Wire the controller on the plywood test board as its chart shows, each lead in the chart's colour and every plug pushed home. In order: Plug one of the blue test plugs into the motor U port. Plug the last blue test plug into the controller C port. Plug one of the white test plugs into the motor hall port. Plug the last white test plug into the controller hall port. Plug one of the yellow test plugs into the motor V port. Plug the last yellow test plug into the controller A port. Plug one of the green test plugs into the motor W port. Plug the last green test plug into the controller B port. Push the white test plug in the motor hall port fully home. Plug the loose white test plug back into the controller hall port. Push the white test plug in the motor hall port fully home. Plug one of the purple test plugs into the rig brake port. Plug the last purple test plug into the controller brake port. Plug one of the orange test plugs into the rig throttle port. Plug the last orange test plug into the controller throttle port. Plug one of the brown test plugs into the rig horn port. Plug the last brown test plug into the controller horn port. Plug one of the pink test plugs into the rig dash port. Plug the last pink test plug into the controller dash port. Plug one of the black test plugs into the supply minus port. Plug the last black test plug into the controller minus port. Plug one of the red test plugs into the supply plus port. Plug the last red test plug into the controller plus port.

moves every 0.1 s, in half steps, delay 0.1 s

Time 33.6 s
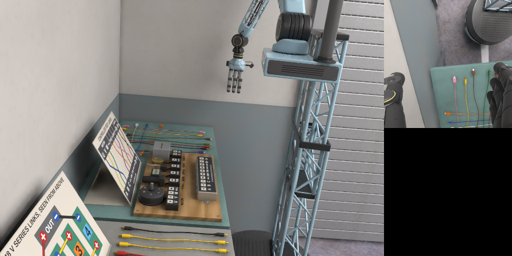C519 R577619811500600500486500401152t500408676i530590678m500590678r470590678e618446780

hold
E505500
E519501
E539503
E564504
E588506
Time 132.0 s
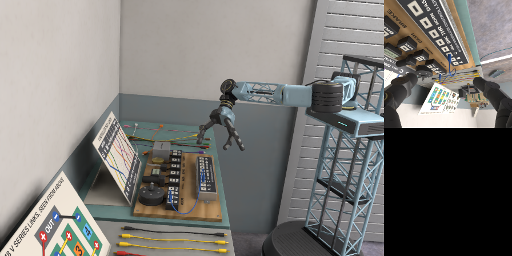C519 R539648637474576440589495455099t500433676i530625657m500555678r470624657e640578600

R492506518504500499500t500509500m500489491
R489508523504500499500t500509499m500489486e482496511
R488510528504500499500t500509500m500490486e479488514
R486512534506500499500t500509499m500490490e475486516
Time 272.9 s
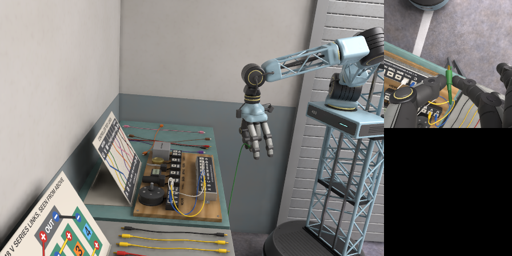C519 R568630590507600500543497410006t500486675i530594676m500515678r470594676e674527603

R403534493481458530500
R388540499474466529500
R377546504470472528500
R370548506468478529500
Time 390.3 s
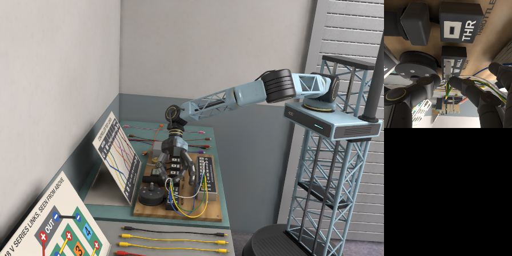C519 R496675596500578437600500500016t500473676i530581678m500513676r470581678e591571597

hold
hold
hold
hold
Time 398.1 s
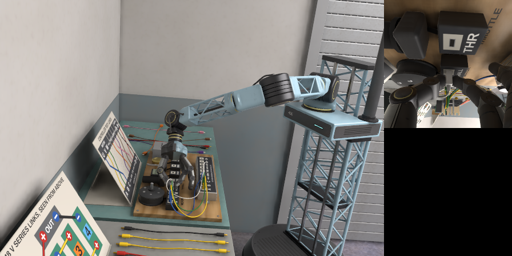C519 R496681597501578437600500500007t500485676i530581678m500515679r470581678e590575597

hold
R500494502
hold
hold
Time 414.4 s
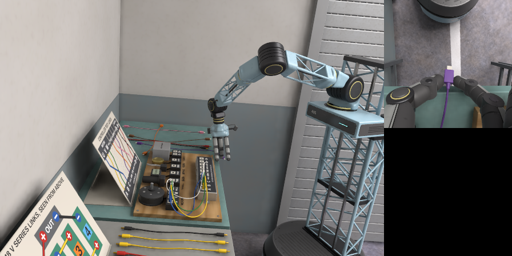C519 R559696724518598491500490400012t500482675i530618662m500518677r470622659e595553657

R506402499507496488500i500494505r500492506
R489382505507500504500i500493505r500492506
R471372509505500521500t500521491r500492506
R462366514504500532500i500496503r500492505
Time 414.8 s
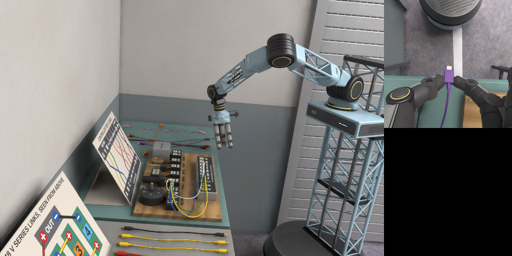C519 R560677724522598495501495400011t500483675i530612667m500518677r470614666e601543651

R459368516504502534500i500496503r500492505
R456370515504502534500
R452374516502500534500i500499501r500493504
R440380517502500533500
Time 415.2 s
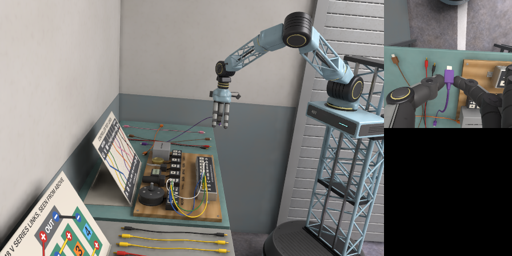C519 R549645728494600498501498400011t500483675i530607671m500518677r470604672e615520651

R427390520503500528500
R410402520502500524500r500497501
R401412523501500520500
R395418524500500518500r500497501
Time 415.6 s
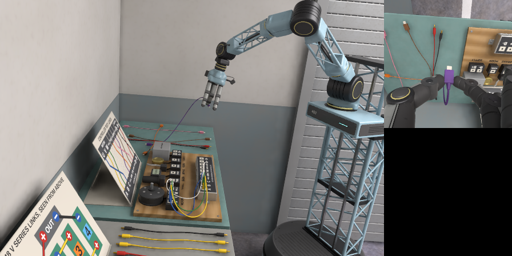C519 R532622732474597500501500400011t500483675i530606671m500518677r470599675e623508655

R392418523499500519500r500496501
R392418523499500521500
R395418524499500521500
R395420524499500521500
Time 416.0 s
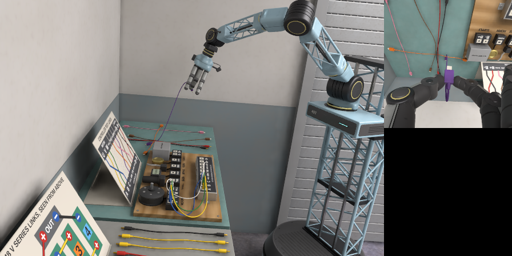C519 R508604737462592499501500400011t500483675i530606671m500518677r470594676e618508662

R392420523501500520500
R393420525501500520500
R392420523499500521500
R393420525499500521500
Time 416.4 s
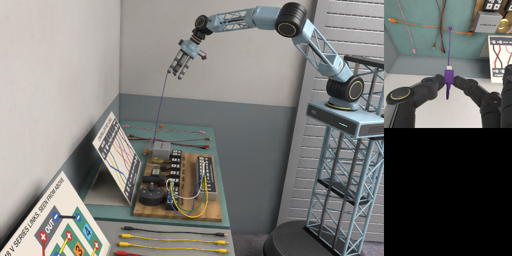C519 R488589742452588500501500400011t500483675i530606671m500518677r470594676e611511670

R397422524499500521500
R408432519499500519500
R423444515500500516500
R441458513501498512500
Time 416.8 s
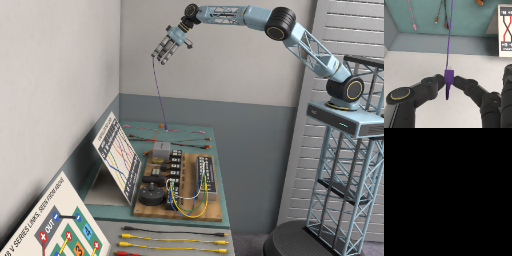C519 R464571747440580500500500400011t500483675i530606671m500518677r470594676e603517682

R459470508500498510500
R479486505
R494496501499500504500
hold
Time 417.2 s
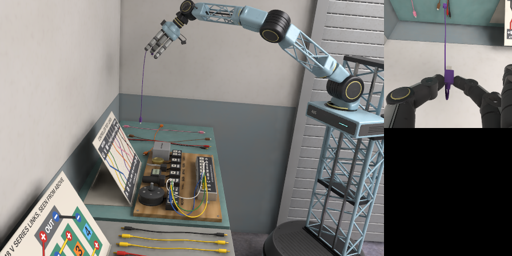C519 R456565749437577500501500400011t500483675i530606671m500518677r470594676e599520689

hold
hold
hold
R500500500
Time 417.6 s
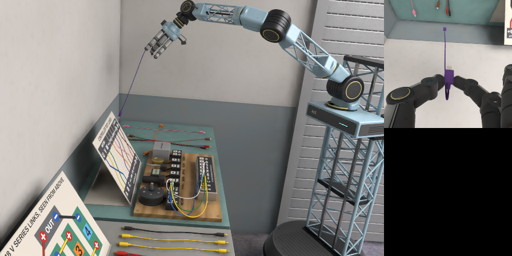C519 R456565749436577499501500400011t500483675i530606671m500518677r470594676e600520688

hold
hold
R522500499500500494500
R548500494499500488500
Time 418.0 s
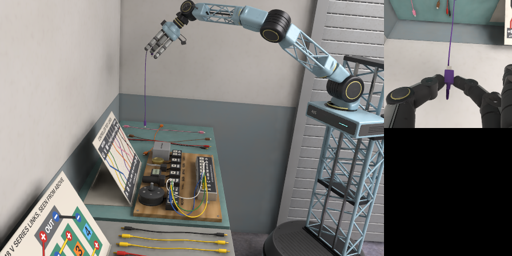C519 R457566749436577499501500400011t500483675i530606671m500518677r470594676e599520689

R576496491500500482500
R598496490500500475500
R616496487501500469500
R629496487501500465500
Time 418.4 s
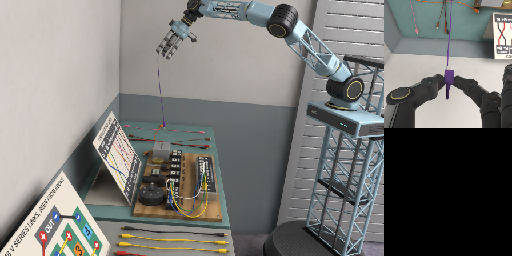C519 R475566747448585499501499400011t500483675i530606671m500518677r470594676e605513683

R634496485501502463500
R634498485501502463500
R634498485501500461500
R633498487501500461500
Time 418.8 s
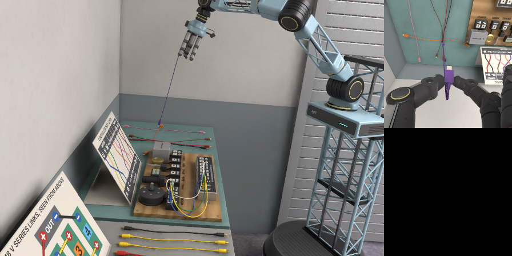C519 R504565744469595500501500400011t500483675i530606671m500518677r470594676e615505674

R633498487501502461500
R630500486501502463500
R614498488500500467500
R597498490499500471500
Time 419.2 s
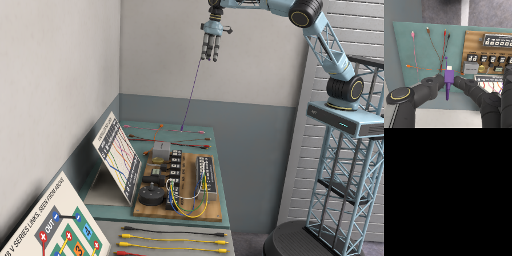C519 R532565741494600500500500400011t500483675i530606671m500518677r470594676e624499667

R573500494500500475500
R550500496501500481500
R526500498
hold
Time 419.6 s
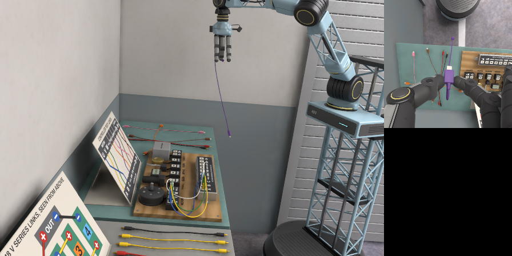C519 R546565739507600500501500400011t500483675i530606671m500518677r470594676e629497663

hold
hold
hold
hold
